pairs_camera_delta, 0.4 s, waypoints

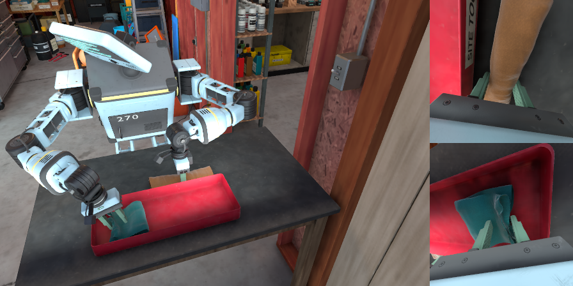R -321 260 954, 27 73 62, -91 41 -9, 40. L -131 144 1148, 0 83 56, -30 -54 79, 48. Base. Camera 782, 0 -82 -57

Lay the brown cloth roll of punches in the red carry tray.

R: position x=+0 y=+0 z=+0 | L: position x=+0 y=+1 z=+0 rotation rx=+0.0 ry=-0.1 rz=-0.1 grip=-7 | base forward=+0 left=+0 turn_left=+0.0
